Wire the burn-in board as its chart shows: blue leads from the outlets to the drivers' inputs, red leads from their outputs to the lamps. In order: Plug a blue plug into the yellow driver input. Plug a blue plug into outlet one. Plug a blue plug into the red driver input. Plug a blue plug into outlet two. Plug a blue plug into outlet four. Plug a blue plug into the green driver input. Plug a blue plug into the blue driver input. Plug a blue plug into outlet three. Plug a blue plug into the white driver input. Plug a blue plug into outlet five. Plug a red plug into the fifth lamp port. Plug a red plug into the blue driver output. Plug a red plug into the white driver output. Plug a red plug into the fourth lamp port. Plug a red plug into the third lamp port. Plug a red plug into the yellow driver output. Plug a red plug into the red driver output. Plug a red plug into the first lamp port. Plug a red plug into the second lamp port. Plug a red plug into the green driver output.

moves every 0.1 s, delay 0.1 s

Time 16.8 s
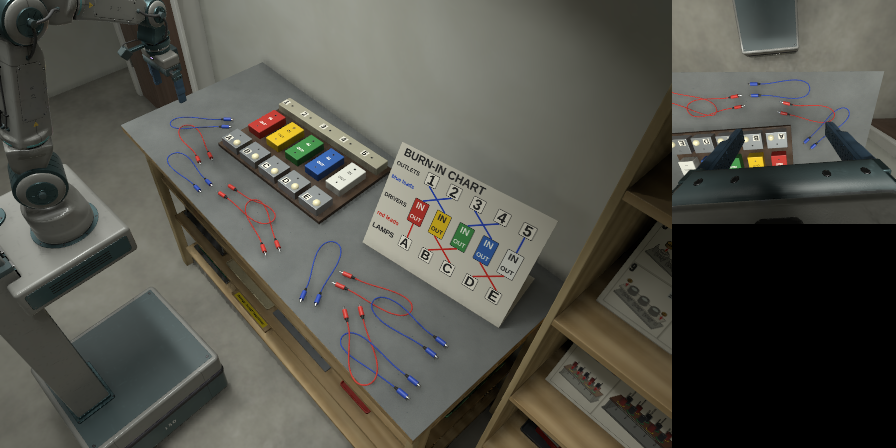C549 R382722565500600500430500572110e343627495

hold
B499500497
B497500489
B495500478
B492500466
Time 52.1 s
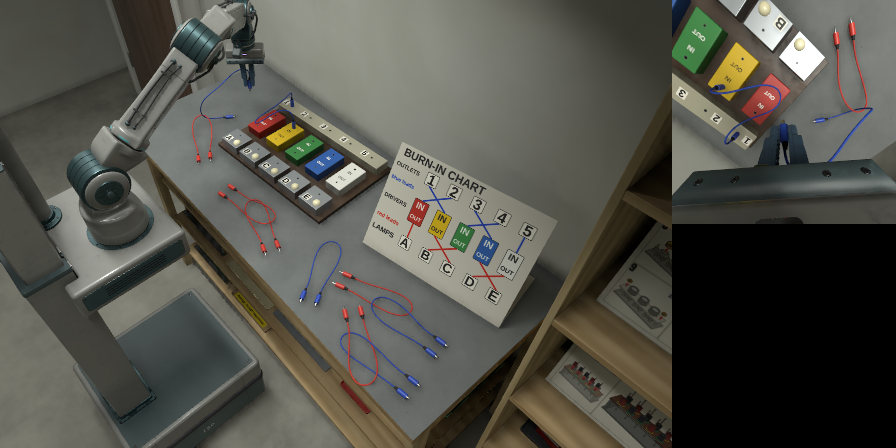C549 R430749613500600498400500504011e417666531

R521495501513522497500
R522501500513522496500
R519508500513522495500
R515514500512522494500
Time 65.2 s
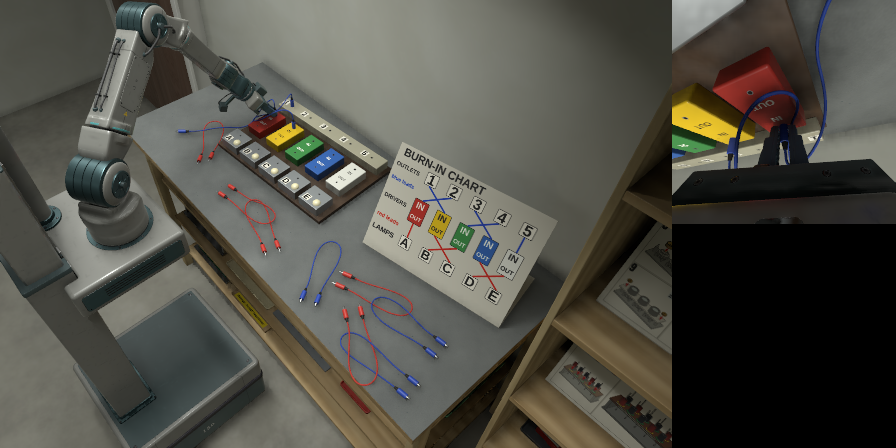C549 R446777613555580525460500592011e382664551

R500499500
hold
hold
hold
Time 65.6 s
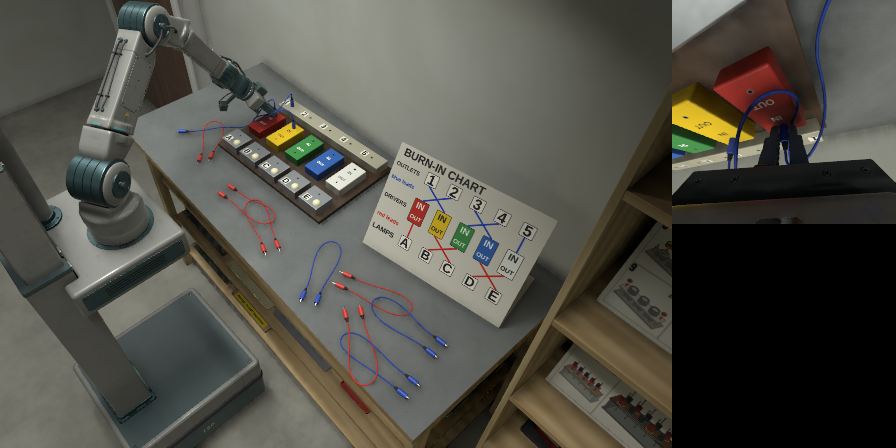C549 R446777613554580524460500592011e384663550

hold
R500498500
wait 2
R500498500500500499517
hold
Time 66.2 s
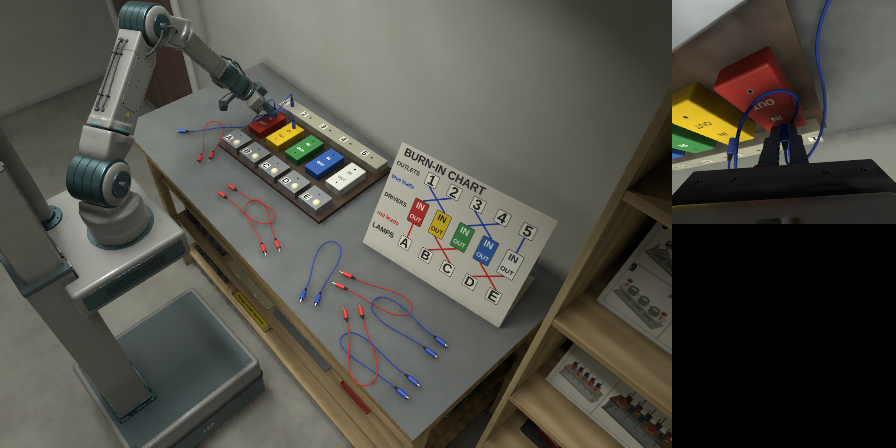C549 R446777613554581524460500592011e384663550

hold
hold
R497496499500500501500
R491487496
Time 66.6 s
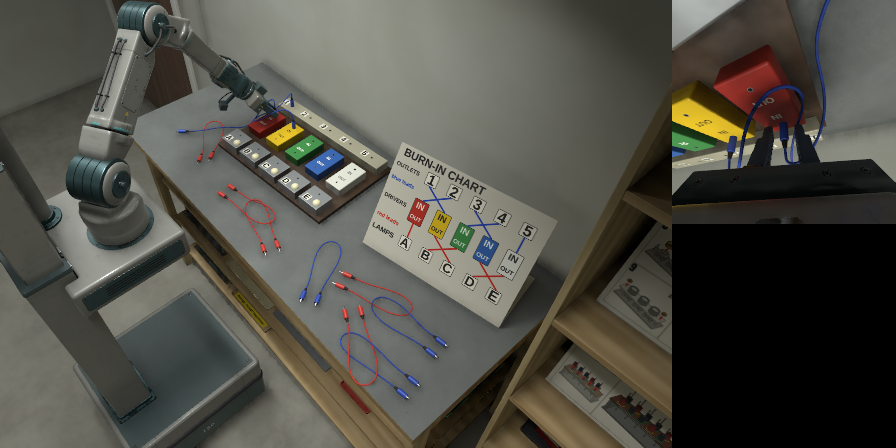C549 R446777613555580524460500592028e383663550

R485474493498502505506
R480462492495504510500
R478455491493506516500
R473453492492507521500
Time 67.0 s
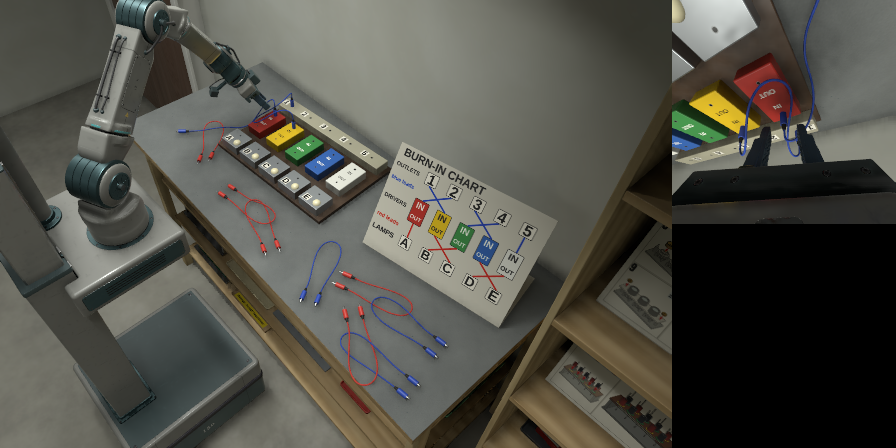C549 R439764611547586518463500593034e387655542

R465458493492508524500
R458465494493508526500
R452476495493507526500
R448489495494507526500e514504495
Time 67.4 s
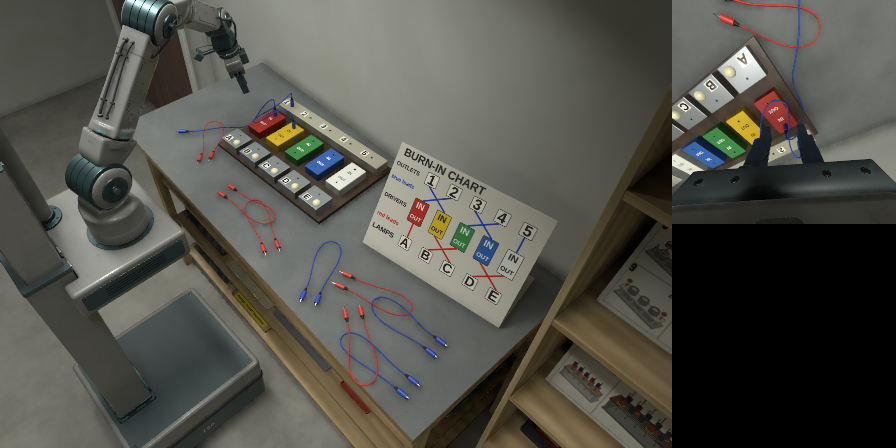C549 R424748608517598505474500597034e395648530

R446502496494508525500e515509500
R447512497495508525500
R448521499496508526500
R451527500497508526500
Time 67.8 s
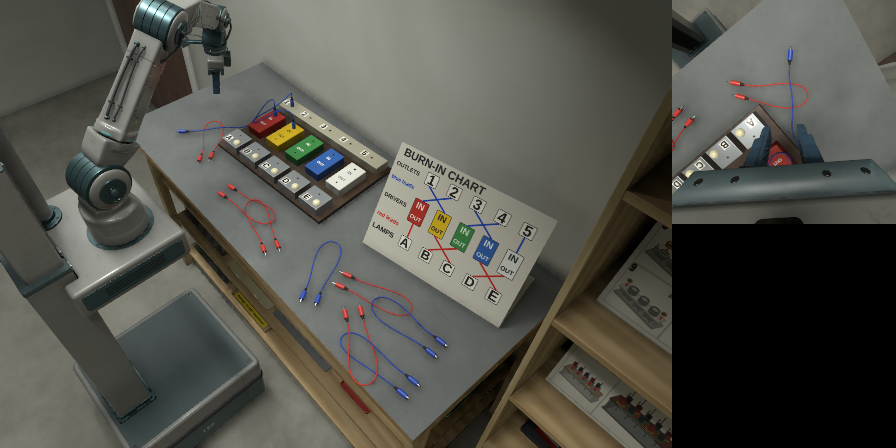C549 R401749606481598497485500599034e400651530

R455532500497508526500
R457536500498508526500
R462540500499508526500
R467543501500508526500
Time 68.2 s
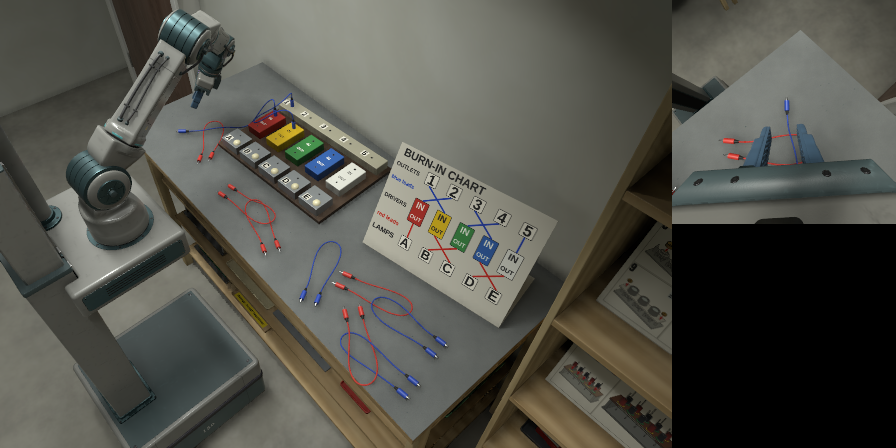C549 R382763606447585498497500600034e410662534

R475540501501508522500
R484533501501506517500e530546500
R491521500501504511500
R497510500
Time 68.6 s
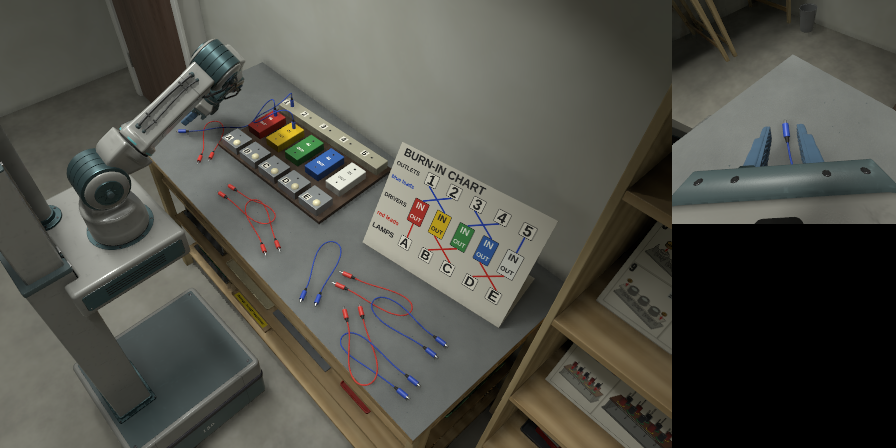C549 R373779606425566504506500600034e424682536

hold
hold
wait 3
R500501500
hold
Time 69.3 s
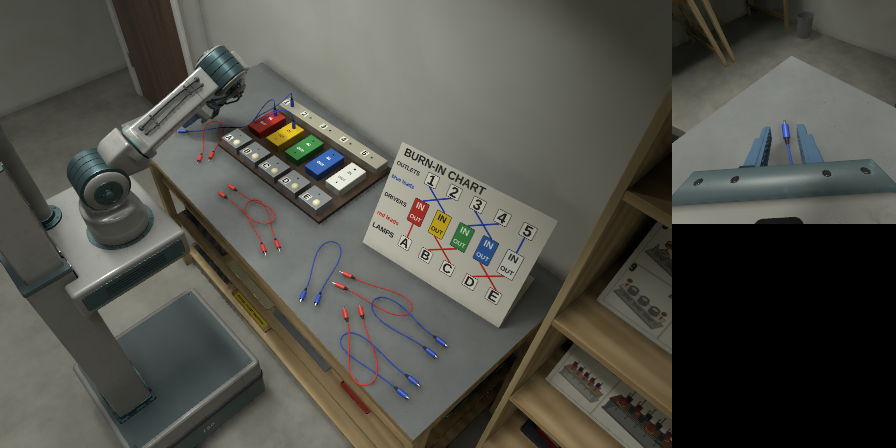C549 R372780606424565505507500600034e426686536

hold
hold
R494507500500498503490
R489515501500496506500
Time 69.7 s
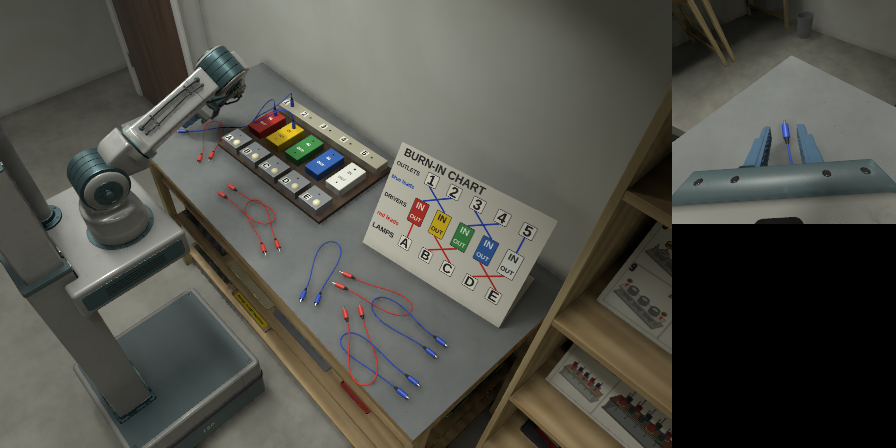C549 R372780606424564505507500600034e426686536

R489521502500496506500
R492521501501497504500
R496516500
R499510500
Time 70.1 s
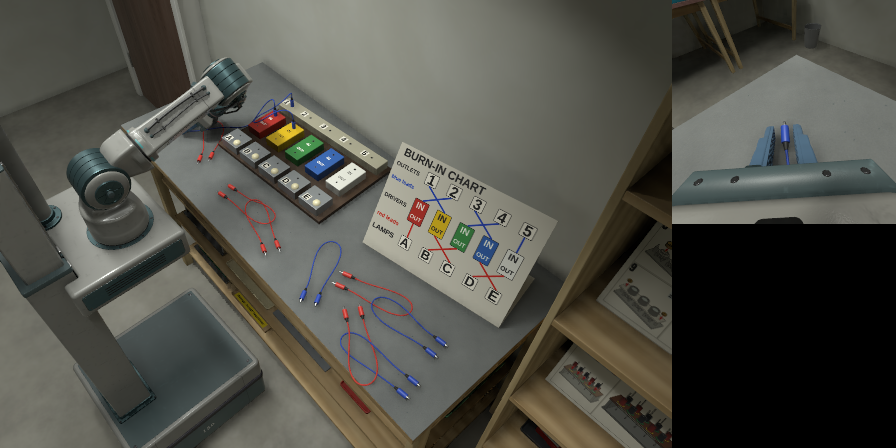C549 R368789607419558501501500600024e427697540

R500505500
hold
hold
R500501500
R500499500
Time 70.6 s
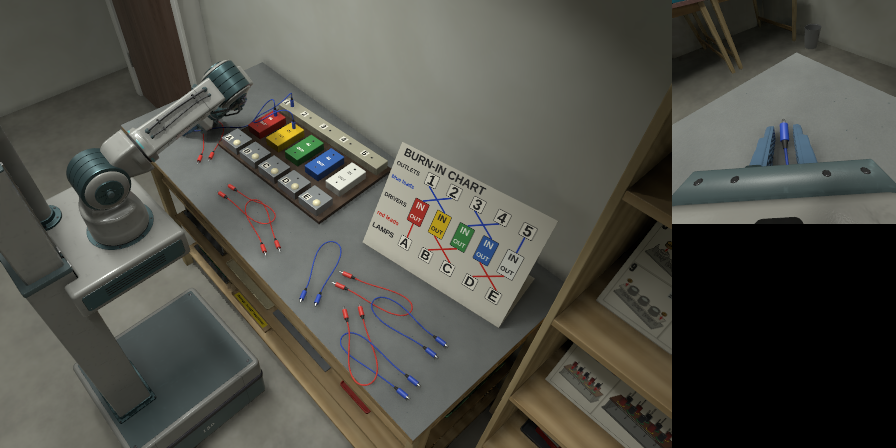C549 R368790607419558501501500600024e427699541

hold
hold
hold
R500499500500500500476
hold
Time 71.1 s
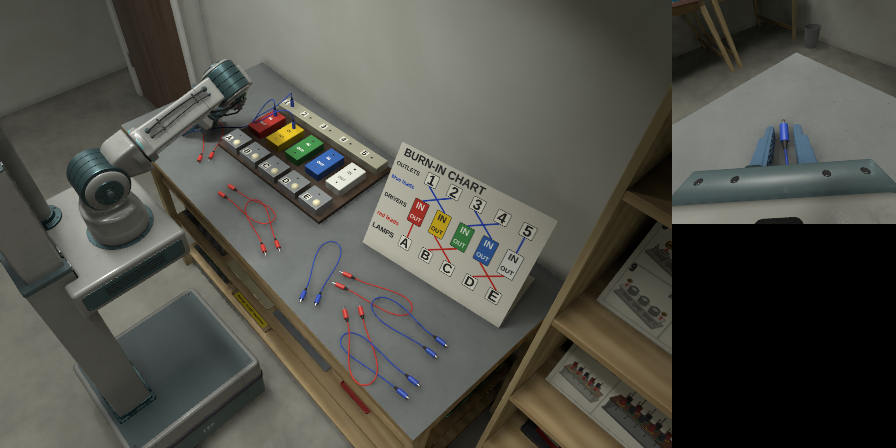C549 R368790607419558501501500600024e427698541

hold
hold
hold
hold
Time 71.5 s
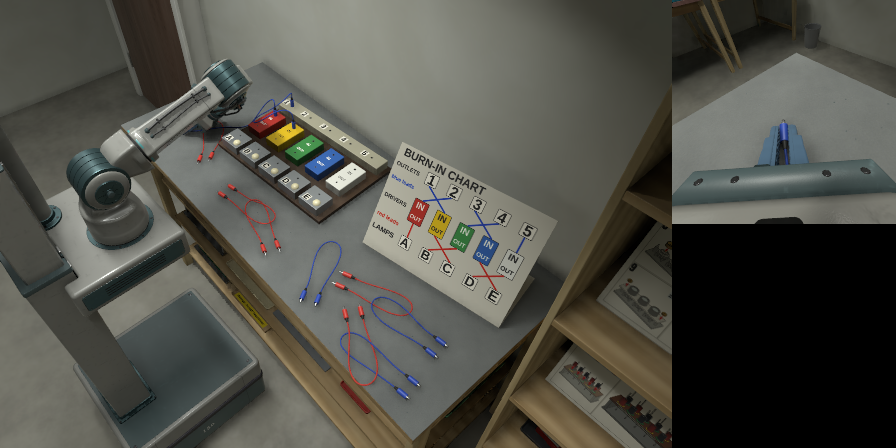C549 R368789607419558501501500600011e427698541

R502489499500498498500
R506477499500495495500
R514465500500491489500
R524458500501488484500
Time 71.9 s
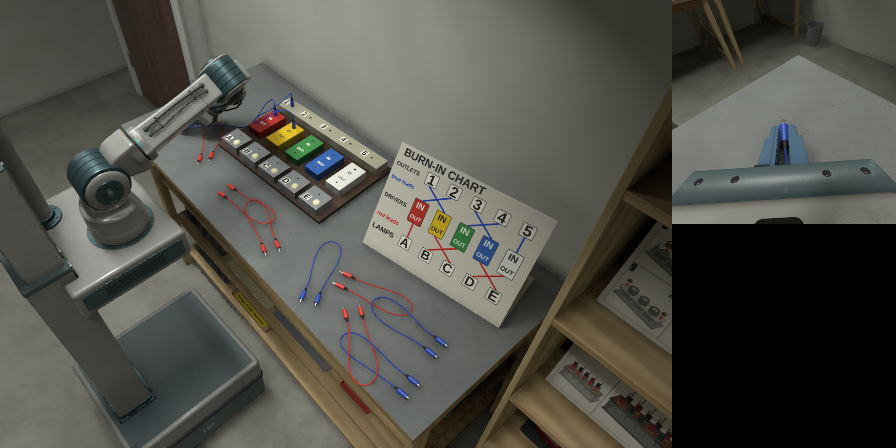C549 R369785607421561499498499600011e425693540

R532456501502485482500
R539459500503485482500e481466496
R544463500503485482500e485473495
R547466500504485482500
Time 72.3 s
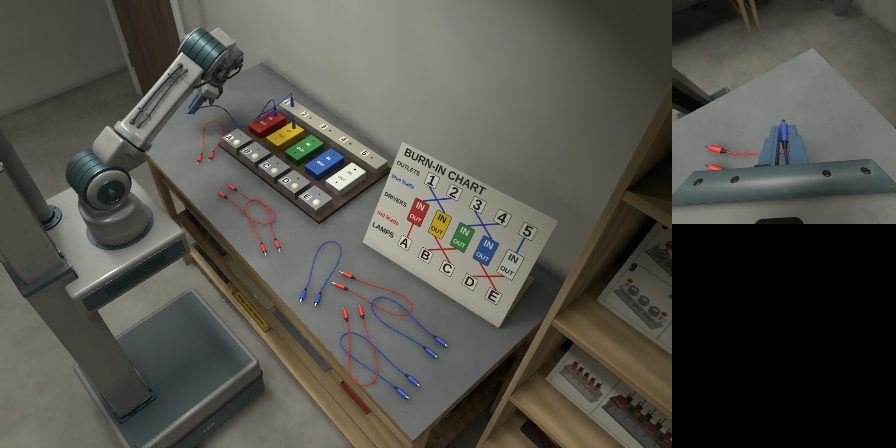C549 R382767607439579487479499598011e416675540

R548469501506484482500
R550472501507484483500
R552475501508485483500
R553477500509485483500
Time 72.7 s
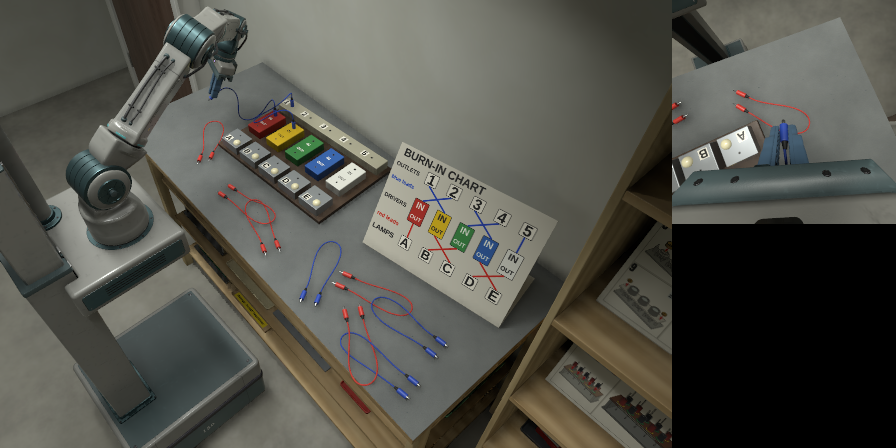C549 R402754608465592484457499590011e411666537

R553479500509485484500
R554481501510485484500
R556486501512485485500
R556489500513485486500e510492479
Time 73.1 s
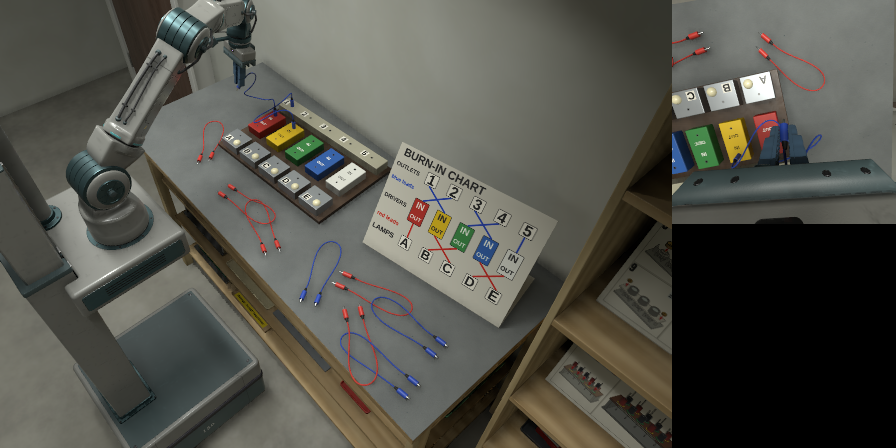C549 R425745608490599492438500578011e410660531

R557493500513485487500
R557498501514485487500
R556505501515485488500
R554513500516485489500
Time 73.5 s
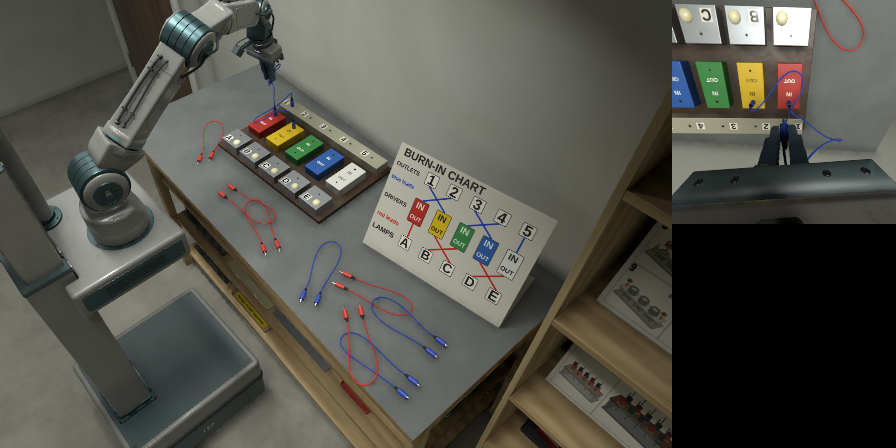C549 R449742608509599512422500562011e415657523

R549525500516485490500
R542535501516485491500
R530543501517485492500
R520547500517487494500
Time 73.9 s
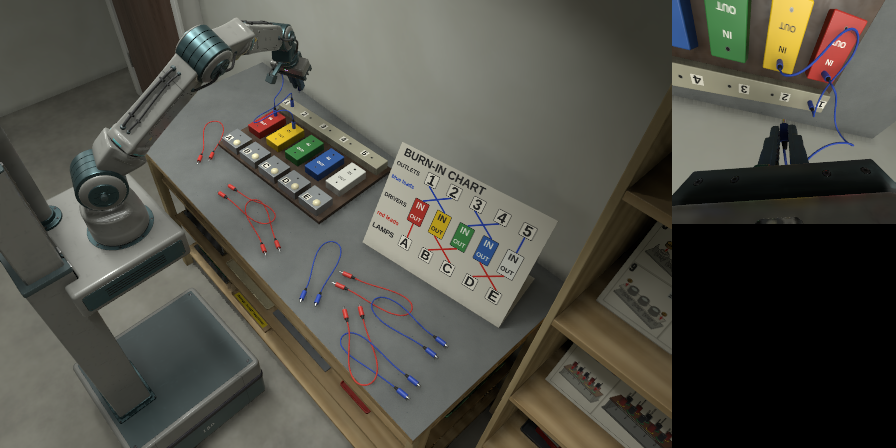C549 R470751609518591536410500543011e426663514

R510542500513490496500
R504532501508494498500
R500517501
R500506500
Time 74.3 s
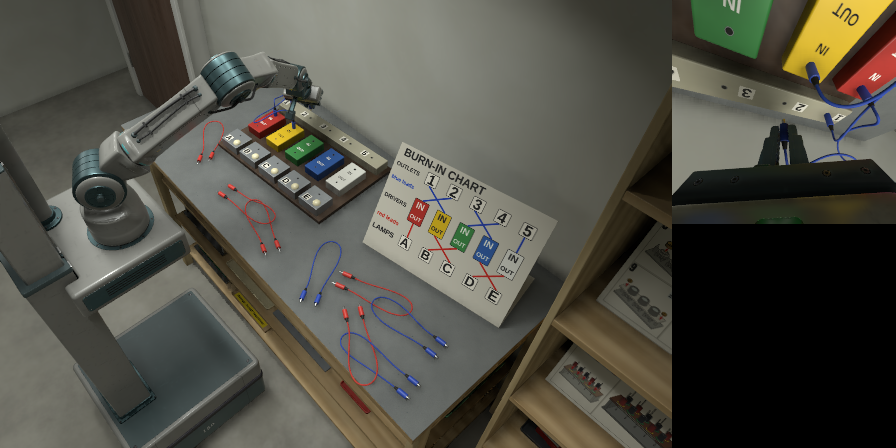C549 R476768609516582555404500529011e437674508

R499500499500500500500
hold
R500500500
hold
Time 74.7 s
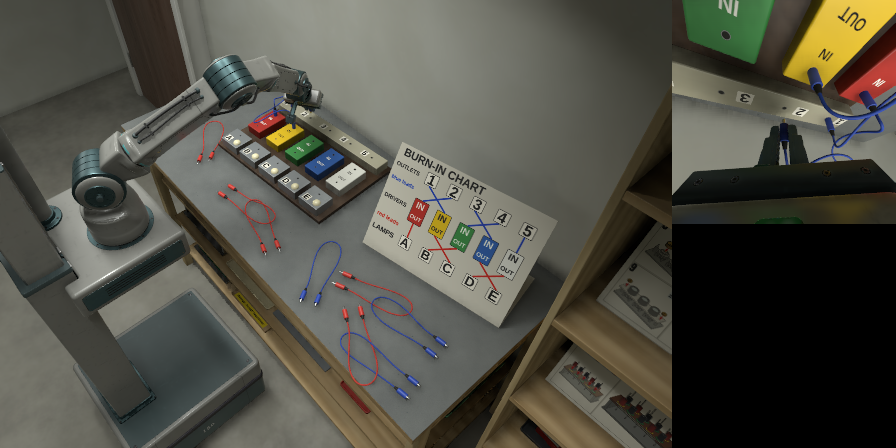C549 R476770609516581556404500528011e437675508

hold
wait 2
R499507500
R498513501
R498514501
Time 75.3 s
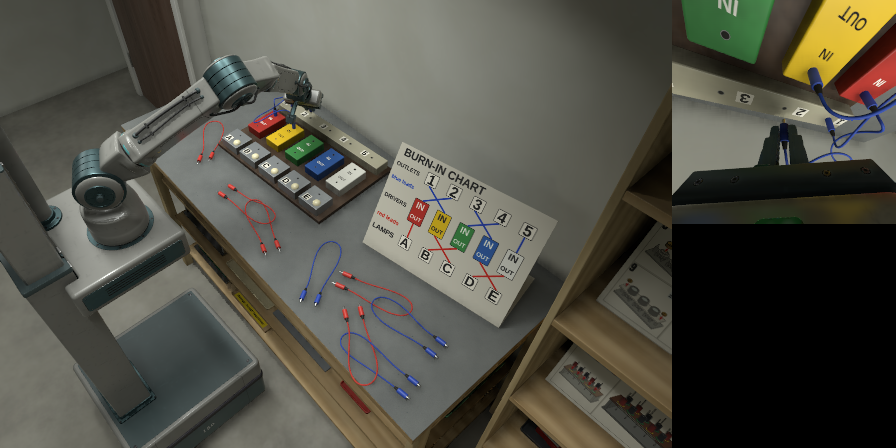C549 R476771609516581556404500528011e437675508

R499511500
R499508500
R500507500
R500505500
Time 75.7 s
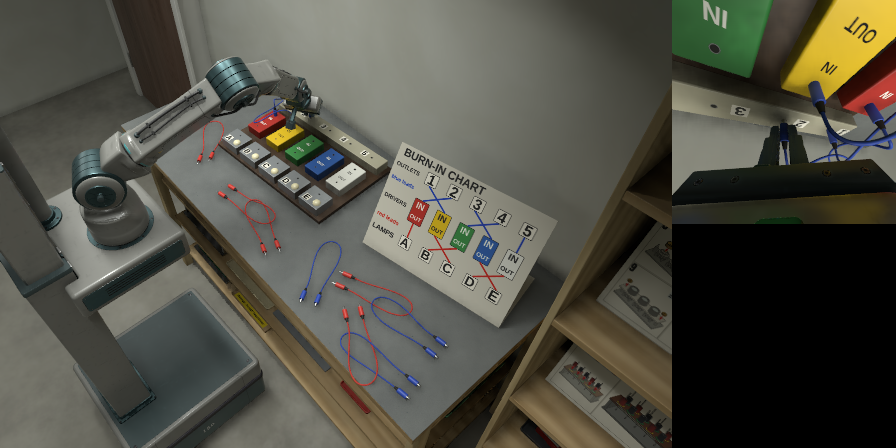C549 R476776609516581556404500528011e438677510

hold
R500503500499500500500
hold
hold
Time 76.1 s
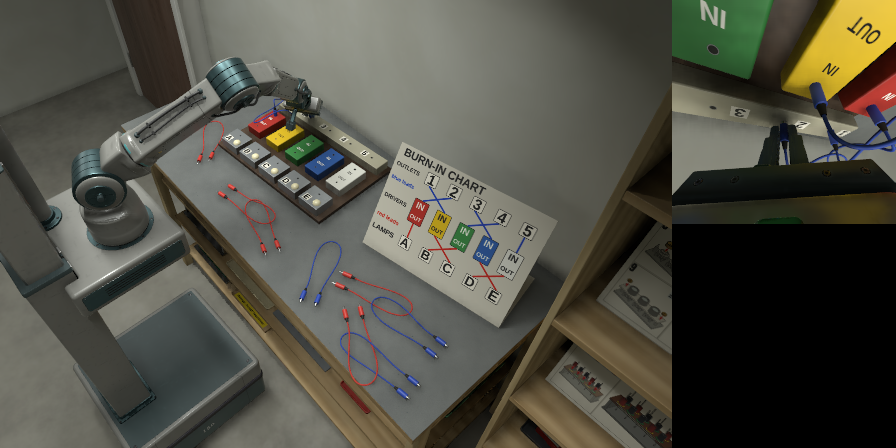C549 R476776609517581556404500528011e438678510

R500506500
R500509500
R500511500
R500512500
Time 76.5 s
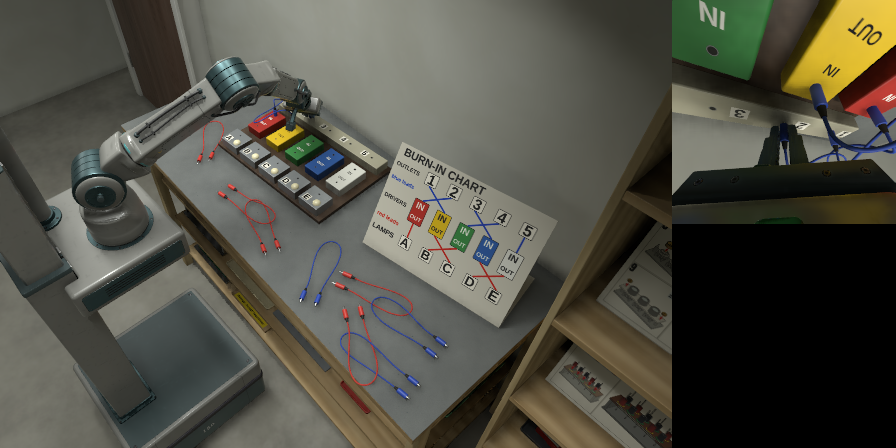C549 R476777609517581556404500528011e438678511

hold
hold
R500504500
R500501500
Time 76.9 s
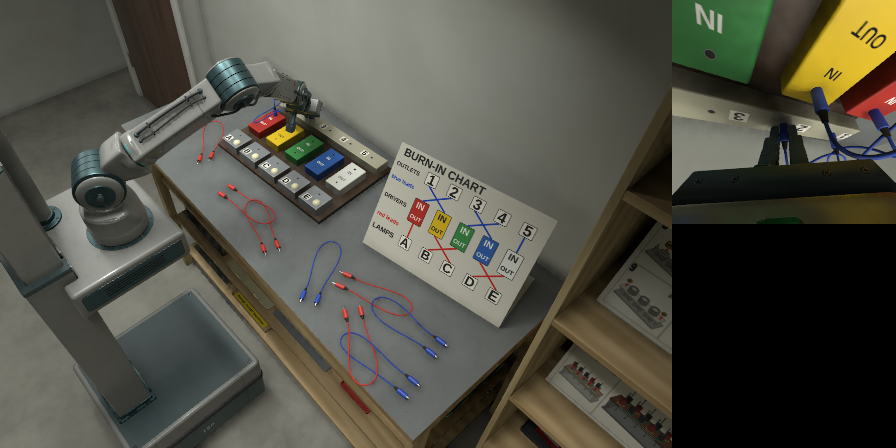C549 R476778609517580557404500528011e438678511

R500500500
hold
hold
R500500500500500500517
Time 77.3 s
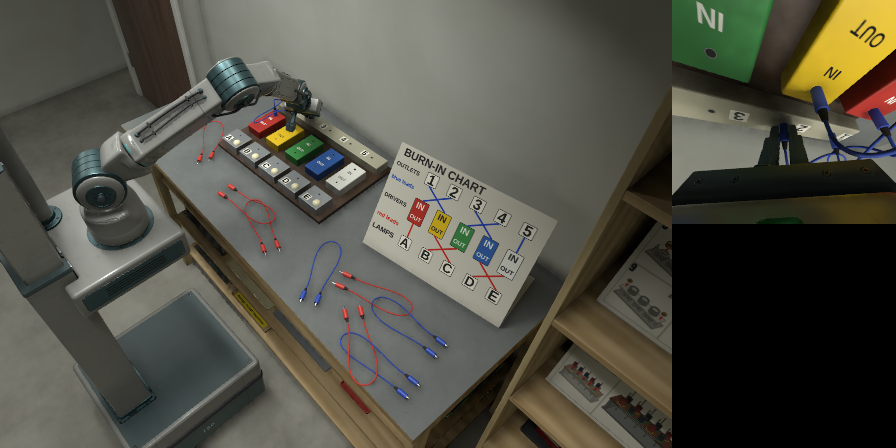C549 R476778609517581556404500528011e438678511

hold
hold
hold
R499495496
R498486490e500490486
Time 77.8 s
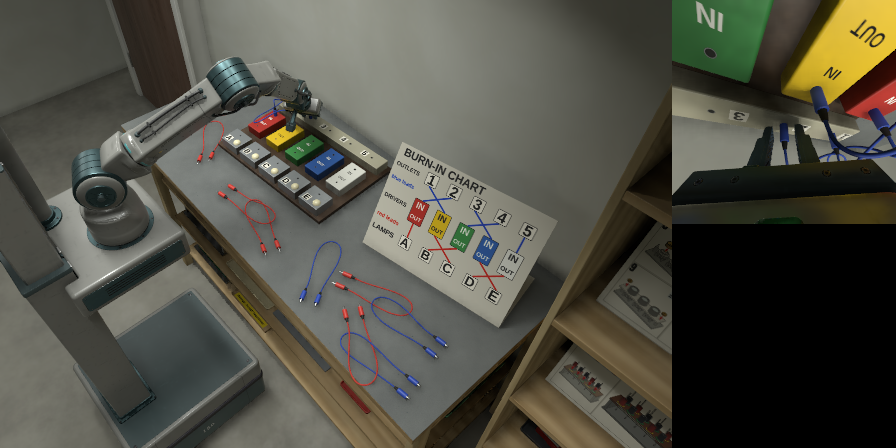C549 R476778609517581556404500528028e438678511

R496473482500500500506e498480477
R495462473e494471469
R495459466e491468462
R497463458e491472456
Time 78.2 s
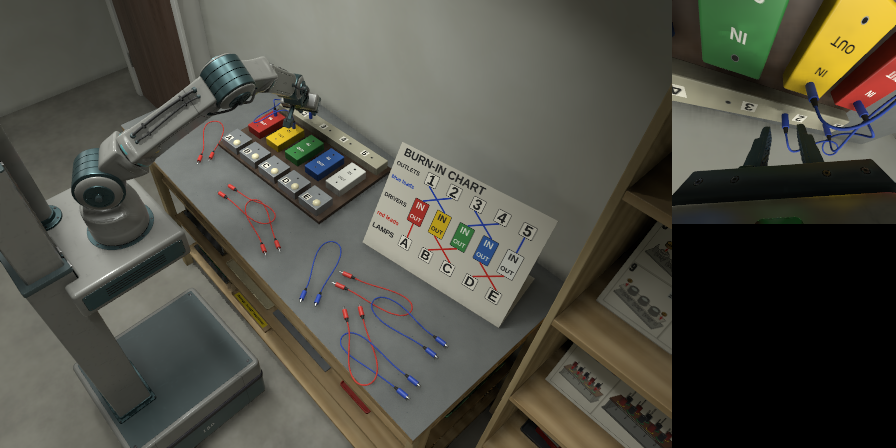C549 R474767602517581556404500529034e436670502

R498470452
R499476448
R499482446499499501500
R500487445497499501500
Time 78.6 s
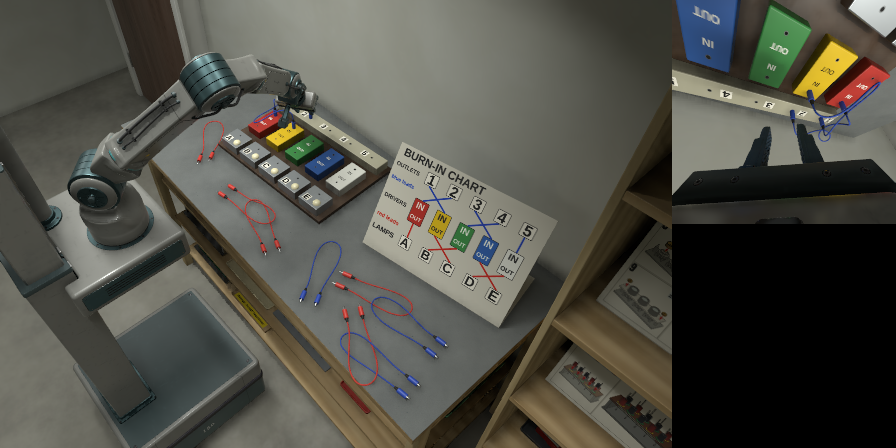C549 R473754582517581556404500529034e432659483

R500491444494500502500
R500494443489501504500
R500497443485501505500
R501499443482501506500
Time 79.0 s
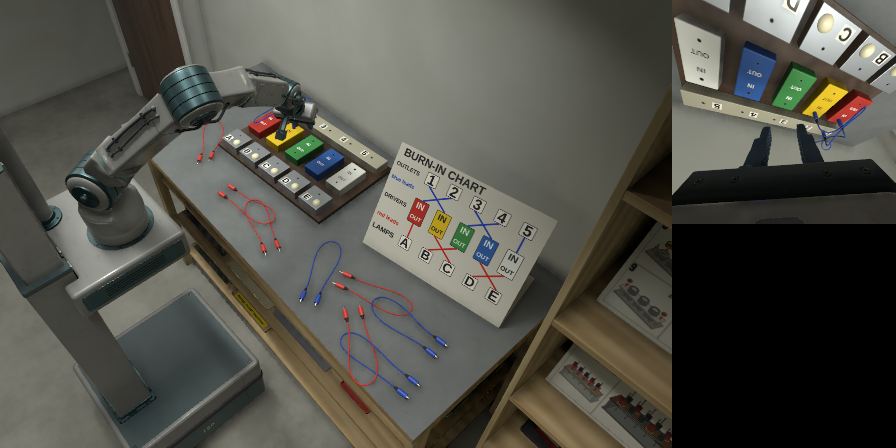C549 R473749559515586548404500529034e427653465

R501501442480501506500
R501503442480501507500e492493494
R501504443480501507500e495496496
R502506442480501507500e497497499
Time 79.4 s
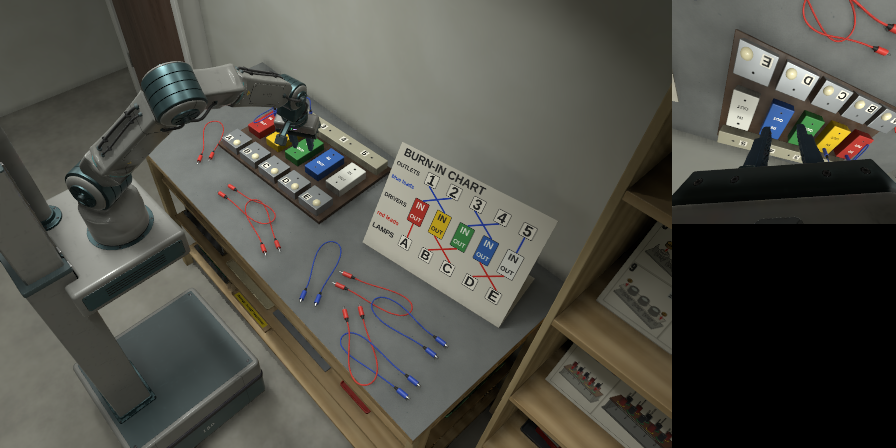C549 R473749534508597523405500530034e421649461

R502507442480501506500e499499502
R502508443480502506500
R502510443480502507500
R502512443480501507500
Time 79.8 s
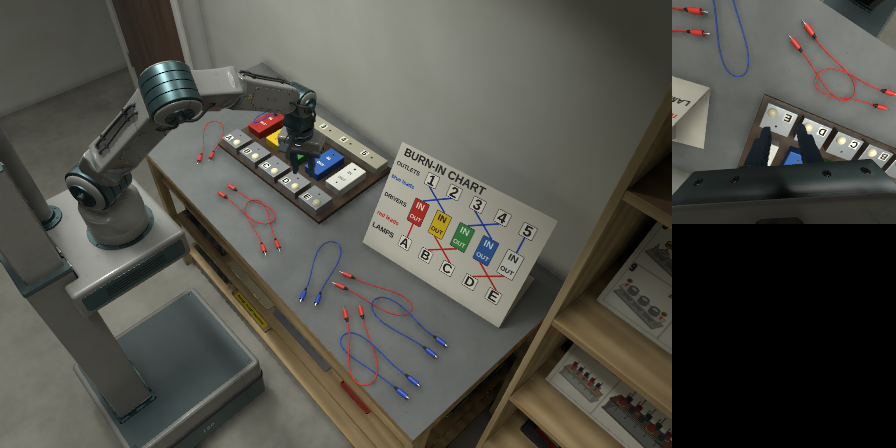C549 R474752510499600495405500532034e420648460

R502513443480501507500
R502514444480501507500e513512501
R502516445480501507500e516516500
R502518445480501507500
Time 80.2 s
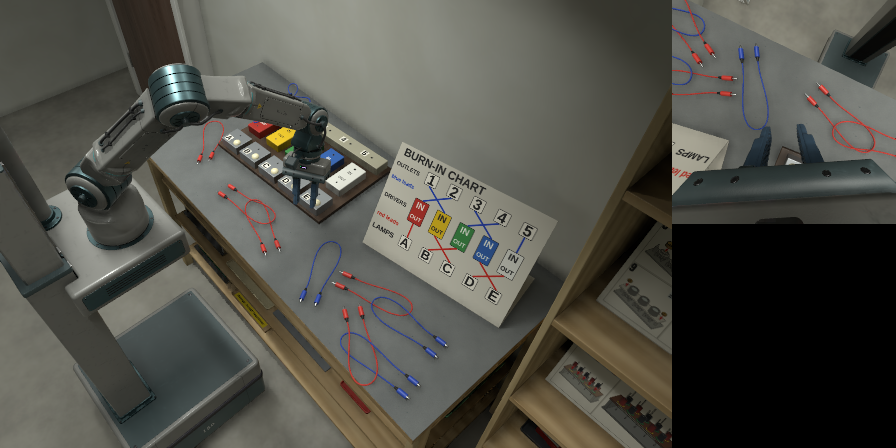C549 R475757486489594468406500533034e424652461

R502520446480502507500
R502523447481501507500
R502528449481501507500
R502533454480501507500e528538503
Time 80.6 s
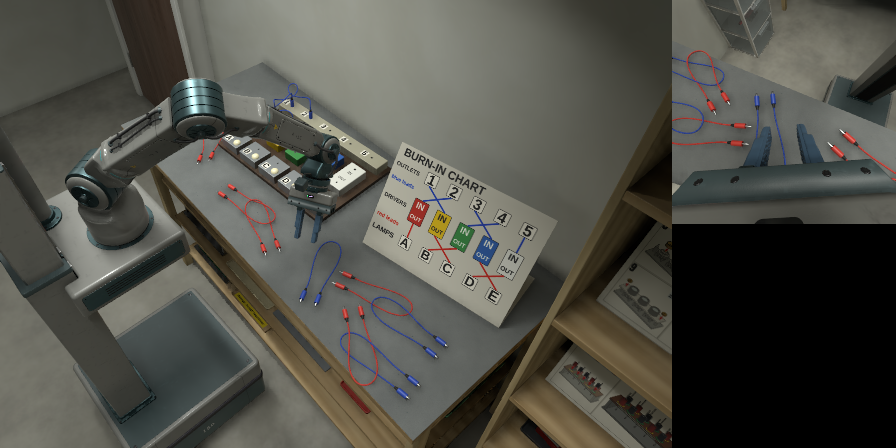C549 R476765463479580444406500535034e432660462

R501533463482501507500
R501529475487500505500
R500520486492500503500
R500509495496500501500
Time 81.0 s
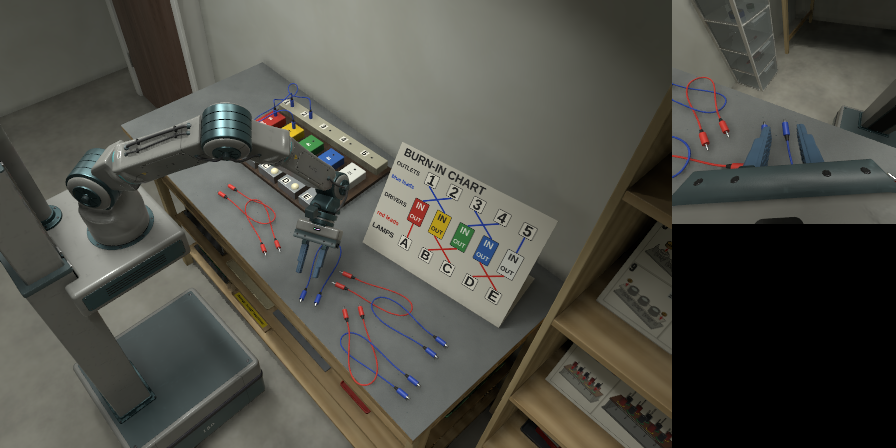C549 R476778447471562427407500537034e442675464

hold
hold
R496507495500498500490
R493514489500496500500
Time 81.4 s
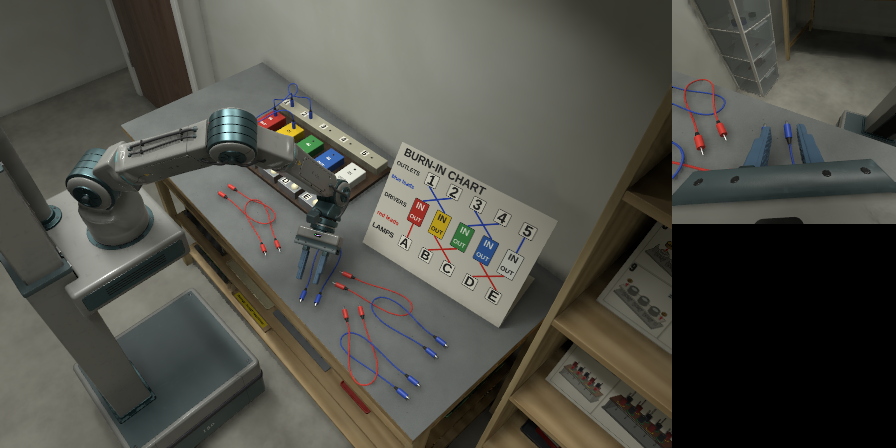C549 R476780446470559425407500537034e444678465

R493518489500496500500
R495519493500497500500
R497516497
R499511499
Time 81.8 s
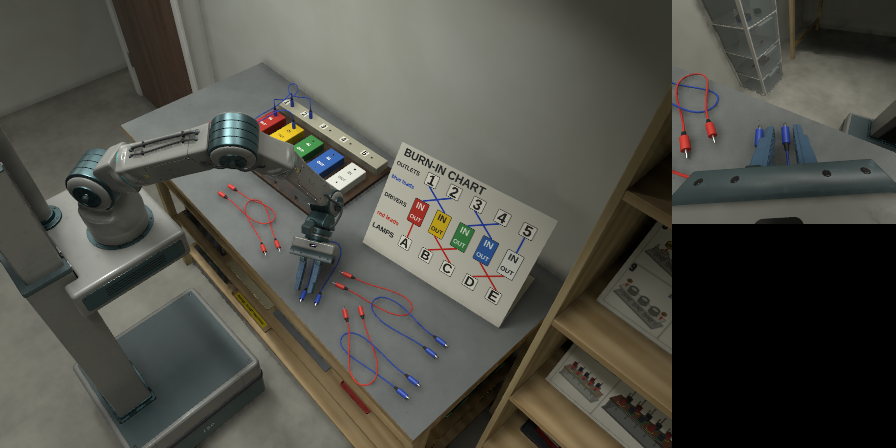C549 R474787442474559423405500532024e445680464

hold
R500502500
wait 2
R500500500
R500499500
hold
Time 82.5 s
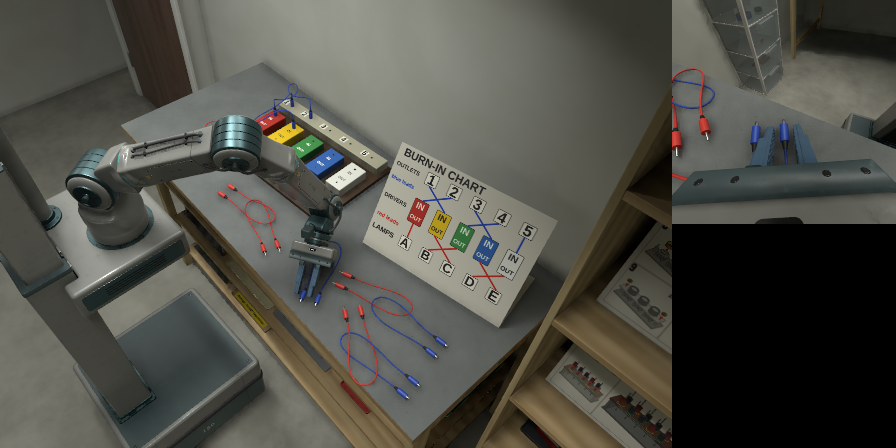C549 R473789442474559423405500532024e445682464

hold
R500499500500500500476
hold
hold
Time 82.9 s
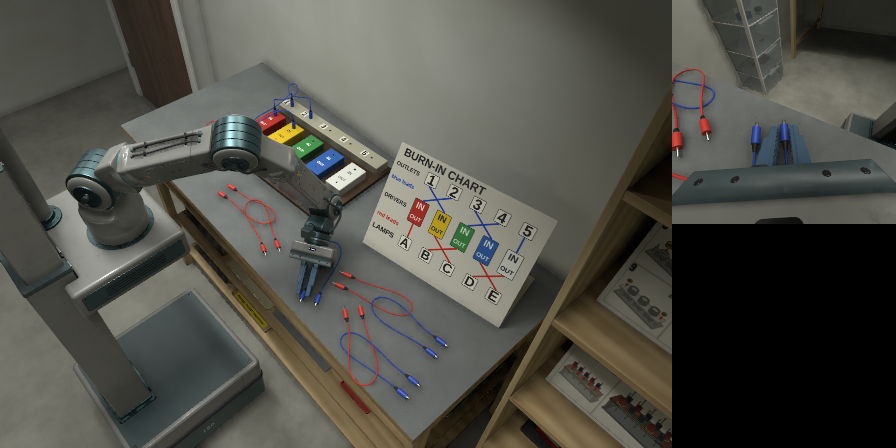C549 R473789442474559423405500532011e445682464

hold
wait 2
R501489504502503499500e496493495
R502478510504506498500e492485493
R505469522508512496500
